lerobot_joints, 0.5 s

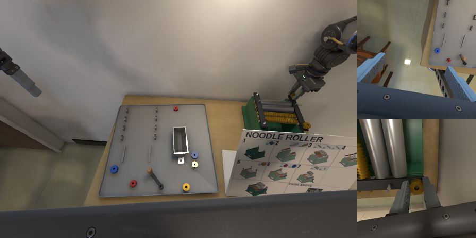R joints 95 46 -117 49 -74 17 4, 579 -569 149, 0 0 -100, 100 2 0, 24. L joints 151 50 -135 118 -80 33 136, 420 400 396, 0 0 -100, -17 -98 0, 110. Torso joints 807. Base. Head -3 56. Camera 121 -4 670, 56 -3 -83, -5 -100 0
{"right_j1.pos": 94.9, "right_j2.pos": 46.5, "right_j3.pos": -116.6, "right_j4.pos": 49.4, "right_j5.pos": -74.3, "right_j6.pos": 17.3, "right_j7.pos": 3.6, "right_grip.pos": 22, "left_j1.pos": 150.6, "left_j2.pos": 50.4, "left_j3.pos": -135.0, "left_j4.pos": 117.8, "left_j5.pos": -79.8, "left_j6.pos": 33.4, "left_j7.pos": 135.7, "left_grip.pos": 100, "t1.pos": 806.6, "forward.pos": 0.0, "left.pos": 0.0, "turn_left.pos": 0.0, "pan.pos": -3.1, "tilt.pos": 56.0}

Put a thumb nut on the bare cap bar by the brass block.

{"right_j1.pos": 94.9, "right_j2.pos": 46.7, "right_j3.pos": -116.2, "right_j4.pos": 49.8, "right_j5.pos": -74.6, "right_j6.pos": 17.0, "right_j7.pos": 4.6, "right_grip.pos": 34, "left_j1.pos": 150.6, "left_j2.pos": 50.4, "left_j3.pos": -135.0, "left_j4.pos": 117.8, "left_j5.pos": -79.8, "left_j6.pos": 33.4, "left_j7.pos": 135.7, "left_grip.pos": 100, "t1.pos": 806.6, "forward.pos": 0.0, "left.pos": 0.0, "turn_left.pos": 0.0, "pan.pos": -3.2, "tilt.pos": 56.0}
